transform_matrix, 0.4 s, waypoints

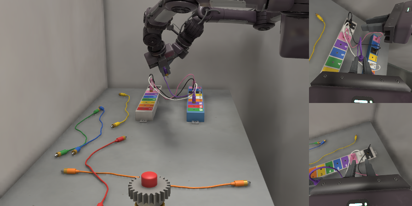R 647 -200 151, 61 5 -79, 9 -100 0, 27. L 590 -80 149, 3 -63 -78, -79 -50 37, 13. Base. Camera -12 1230 437, 43 -86 -28, -90 -44 -1
right matrix: 0.786 0.087 0.613 0.647 0.071 -0.996 0.050 -0.200 0.615 0.005 -0.789 0.151; gripper: 0.027
left matrix: 0.617 -0.786 0.033 0.590 -0.598 -0.496 -0.630 -0.080 0.512 0.369 -0.776 0.149; gripper: 0.013
base: 0.000 0.000 0.000

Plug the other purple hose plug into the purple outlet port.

right matrix: 0.788 0.088 0.609 0.647 0.069 -0.996 0.055 -0.200 0.612 -0.002 -0.791 0.151
left matrix: 0.282 -0.931 0.231 0.668 -0.647 -0.362 -0.671 -0.105 0.708 0.040 -0.705 0.129; gripper: 0.000
